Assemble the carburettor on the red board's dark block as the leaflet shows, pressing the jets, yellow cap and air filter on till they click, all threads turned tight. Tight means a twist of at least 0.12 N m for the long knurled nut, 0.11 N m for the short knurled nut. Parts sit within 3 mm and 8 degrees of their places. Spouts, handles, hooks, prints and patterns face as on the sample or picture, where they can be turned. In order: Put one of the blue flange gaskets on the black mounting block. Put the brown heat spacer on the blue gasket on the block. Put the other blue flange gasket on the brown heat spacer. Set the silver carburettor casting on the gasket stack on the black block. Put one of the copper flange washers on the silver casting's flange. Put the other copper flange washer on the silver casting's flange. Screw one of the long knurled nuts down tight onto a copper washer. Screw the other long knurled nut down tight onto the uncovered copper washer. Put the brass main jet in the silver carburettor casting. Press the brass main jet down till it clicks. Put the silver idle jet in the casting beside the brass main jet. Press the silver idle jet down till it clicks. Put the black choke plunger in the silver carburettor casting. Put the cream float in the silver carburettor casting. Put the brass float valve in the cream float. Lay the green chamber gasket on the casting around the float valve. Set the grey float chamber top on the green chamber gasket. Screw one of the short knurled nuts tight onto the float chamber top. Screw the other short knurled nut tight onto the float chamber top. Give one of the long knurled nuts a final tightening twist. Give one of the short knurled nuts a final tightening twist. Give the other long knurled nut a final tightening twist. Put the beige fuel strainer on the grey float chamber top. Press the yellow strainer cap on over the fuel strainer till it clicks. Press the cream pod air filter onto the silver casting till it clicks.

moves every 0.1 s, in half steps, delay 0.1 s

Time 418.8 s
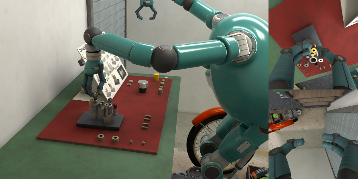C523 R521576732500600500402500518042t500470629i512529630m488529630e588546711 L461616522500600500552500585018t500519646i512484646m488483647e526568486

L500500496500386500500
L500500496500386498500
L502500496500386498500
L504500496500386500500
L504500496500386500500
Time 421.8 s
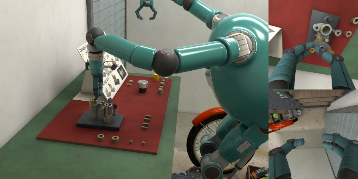C523 R521576732500600500402500518042t500470629i512529630m488529630e588546711 L464617522500600500490500401006t500512645i512491645m488487646e527571484

L500500496500614500500t500493498i500502499m500506498
L497500494500614502500t500491497i500505498m500507497
L498500496498616502500
L498500496498616500500t500493497
L498500496498616500500t500495498i500500501m500506498
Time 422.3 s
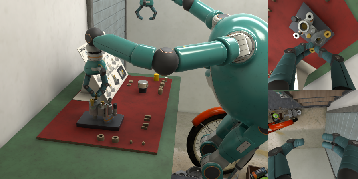C523 R521576732500600500402500518042t500470629i512529630m488529630e588546711 L463617521500600500407500462004t500512645i512493644m488487646e527570484

L498500496500616500500i500498501m500505498
L498500496500614500500t500496499m500504499
L498500496500614502500t500497499i500498501
L498500498498616502500i500498501m500503499
L498500498498616502500t500497499i500498501
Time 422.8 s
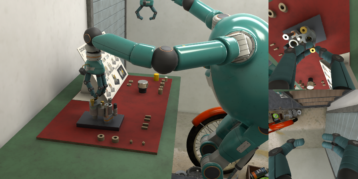C523 R521576732500600500402500518042t500470629i512529630m488529630e588546711 L462616521500600501423499564006t500513646i512492645m488487646e526569485

L496500498500614500500t500497499m500501500
L496500498500614500500t500498499i500498500
L498500500498616502500
L500500500498616502500i500498500
L500500500500614502500
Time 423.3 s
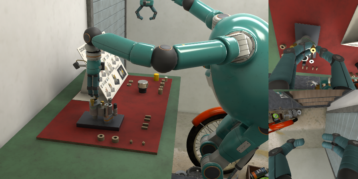C523 R521576732500600500402500518042t500470629i512529630m488529630e588546711 L462616522500600500521500598008t500515646i512489646m488488647e526568486

L500500502500614502500t500494498i500501500m500501499
L500500500500616502500t500493497i500502499m500502499
L502500500500616500500t500493497i500503499
L502500500500614500500
L502500498500614502500t500493498m500503499
